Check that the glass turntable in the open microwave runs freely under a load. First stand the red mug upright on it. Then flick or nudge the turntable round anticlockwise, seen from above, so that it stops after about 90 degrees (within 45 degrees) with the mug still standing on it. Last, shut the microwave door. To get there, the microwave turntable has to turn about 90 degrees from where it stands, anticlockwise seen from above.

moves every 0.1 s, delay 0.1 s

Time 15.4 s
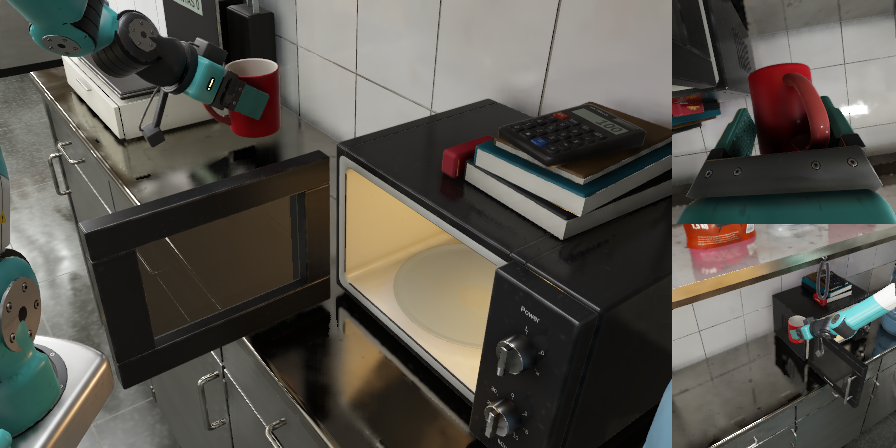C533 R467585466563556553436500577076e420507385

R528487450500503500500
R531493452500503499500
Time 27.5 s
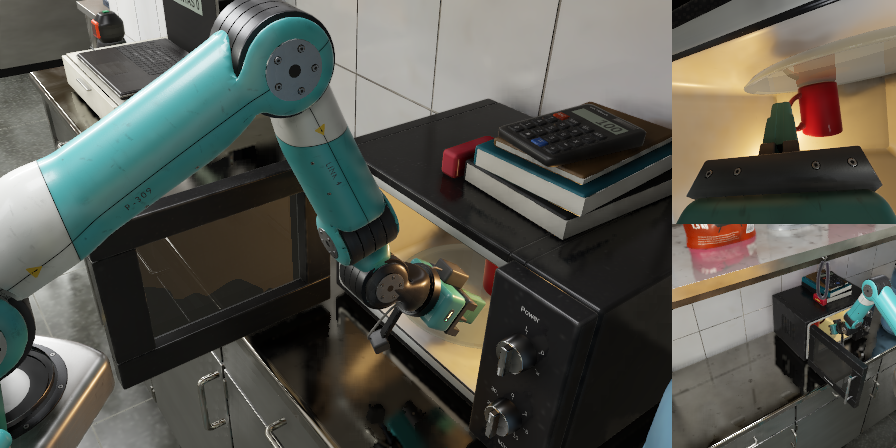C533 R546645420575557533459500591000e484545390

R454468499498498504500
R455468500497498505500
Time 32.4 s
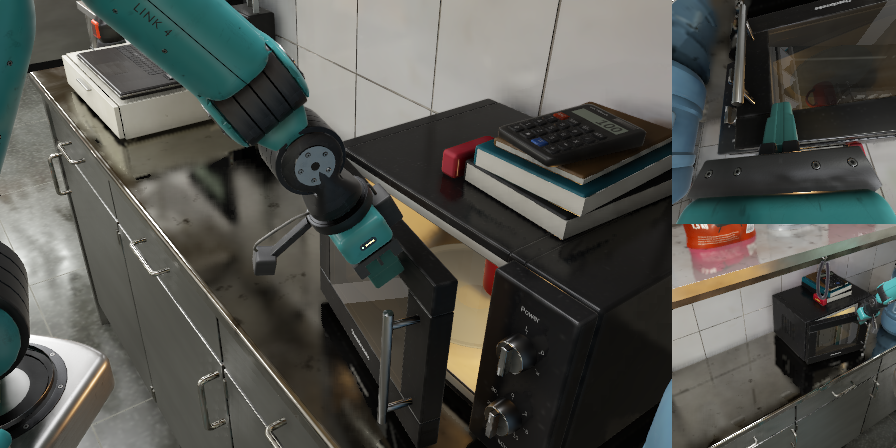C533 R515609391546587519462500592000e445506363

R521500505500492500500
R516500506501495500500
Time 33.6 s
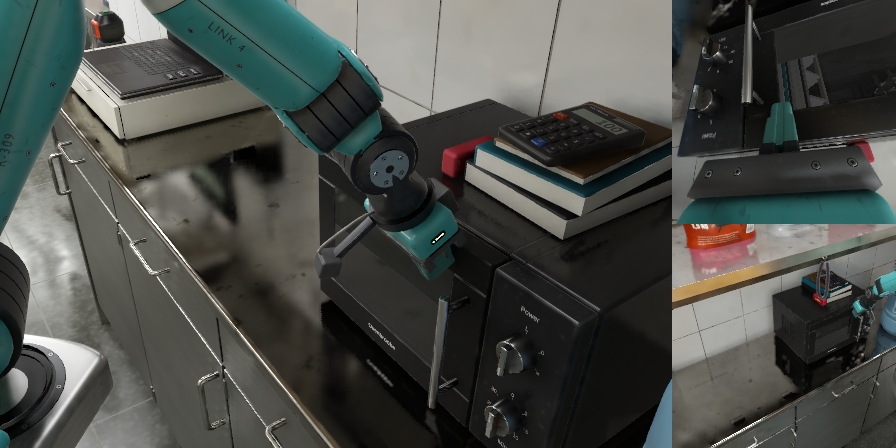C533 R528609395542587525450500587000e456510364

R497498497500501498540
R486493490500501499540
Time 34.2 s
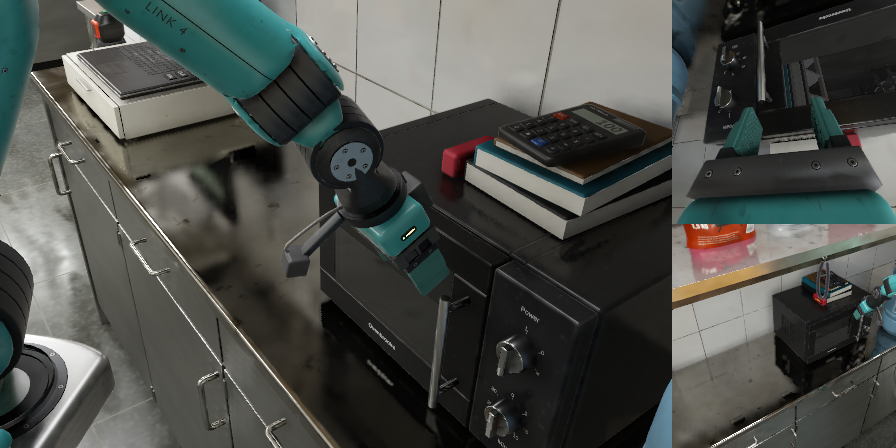C533 R518601388543587525450500587081e442504359

R489488492
R495494497
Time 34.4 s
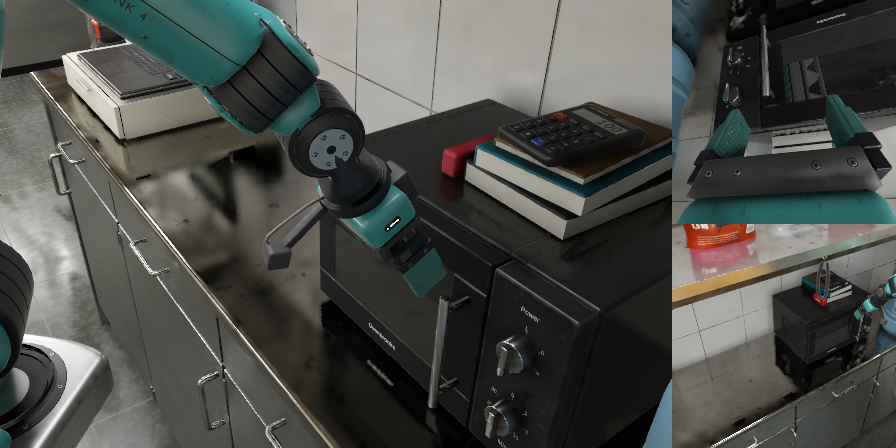C533 R515599386544587525451500587094e438503357

hold
hold
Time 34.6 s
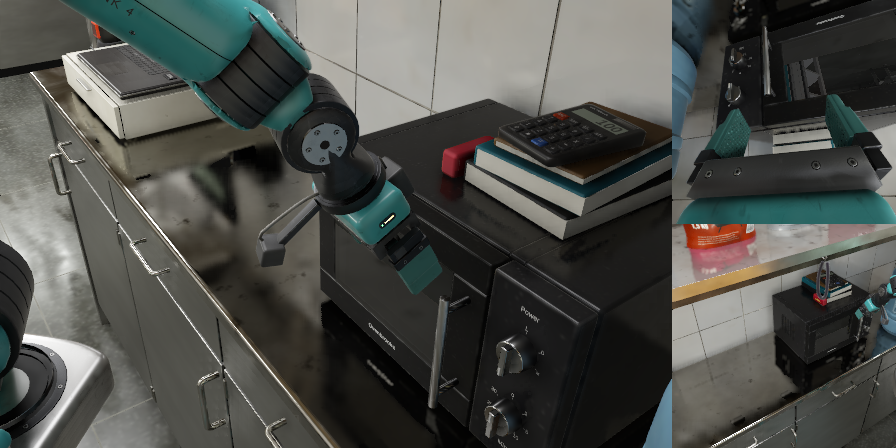C533 R515598386543587525450500587094e437503357

R500500500
hold
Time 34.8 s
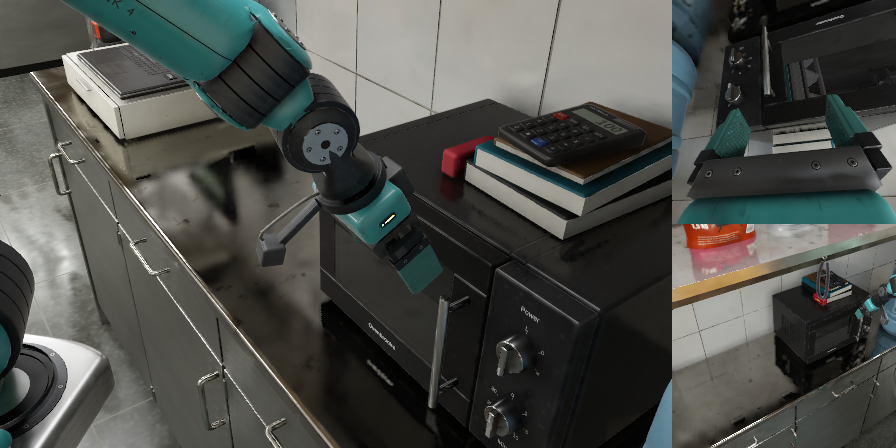C533 R515598386543587525450500587094e437503357

hold
hold
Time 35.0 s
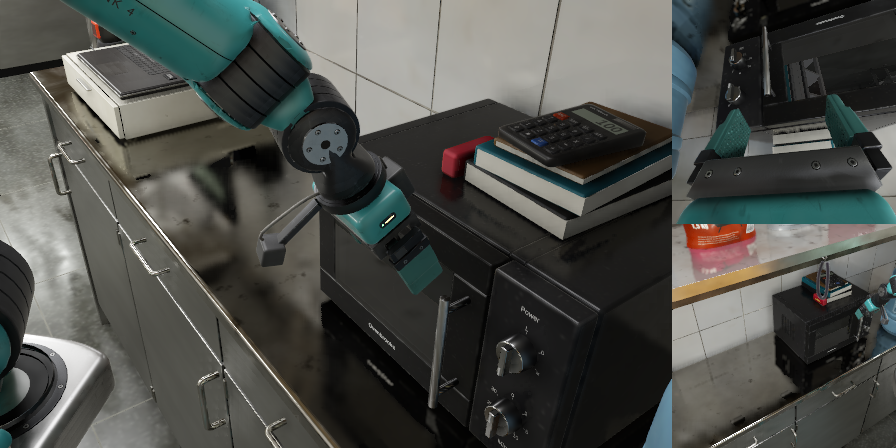C533 R515598386543587525450500587094e437503357

hold
hold
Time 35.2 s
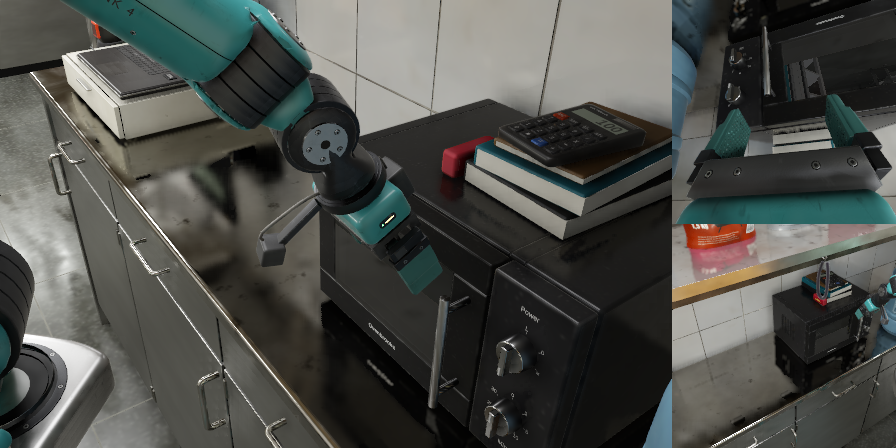C533 R515598386543587525450500587094e437503357

done
